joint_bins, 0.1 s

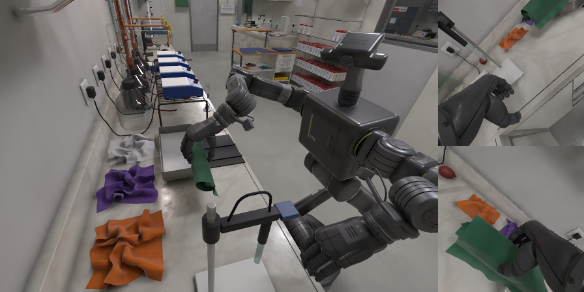R joints 116 11 -90 84 -120 77 -107, 601 51 139, 23 2 -97, 97 8 23, 46, tips 17 2 124, 21 64 126, 4 62 126, -12 60 122, -28 58 109. L joints 101 98 -71 125 90 -73 20, 383 395 83, 1 -1 -100, -99 16 -1, 44, tips 15 -17 124, 21 -77 126, 4 -77 126, -12 -77 122, -28 -80 109. Torso joints 208. Base. Camera 675 561 547, -23 -79 -57, -96 26 2

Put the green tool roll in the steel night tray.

127 135 127 127 125 121 122 84 128 128 128 128 128 128 128 128 128 128 128 128 128 128 128 128 128 128 128 128 128 128 118 128 128 128 128 128 128 128 128 128 128 128 128 128 128 128 128 128 128 128
